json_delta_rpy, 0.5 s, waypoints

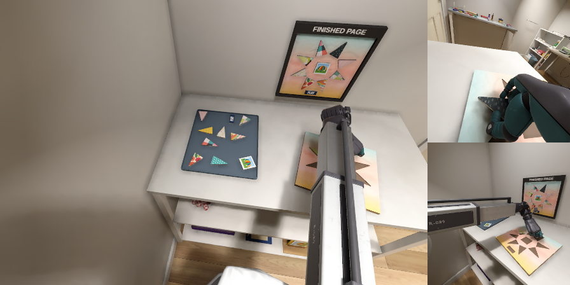R 773 -46 27, 32 -8 -94, -34 -94 -3, 10, tips 17 25 104, 18 69 104, 7 33 70, -8 29 65, -17 31 57. Base. Camera 21 207 770, 55 29 -78, 48 -88 0

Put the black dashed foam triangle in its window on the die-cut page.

{"arm": {"position": {"x": 5.6, "y": -11.1, "z": -5.1}, "rotation": {"roll": -0.2, "pitch": -0.4, "yaw": -3.2}, "grip": 0.00, "thumb": {"thumb_x": -0.2, "thumb_y": 4.7, "thumb_z": -2.1}, "index": {"index_x": 0.7, "index_y": -5.1, "index_z": -1.7}, "middle": {"middle_x": 0.1, "middle_y": -0.4, "middle_z": 0.7}, "ring": {"ring_x": -0.4, "ring_y": 0.3, "ring_z": -1.2}, "little": {"little_x": 0.6, "little_y": 0.1, "little_z": 0.7}}, "base": {"forward": 0.0, "left": 0.3, "turn_left": 0.0}}
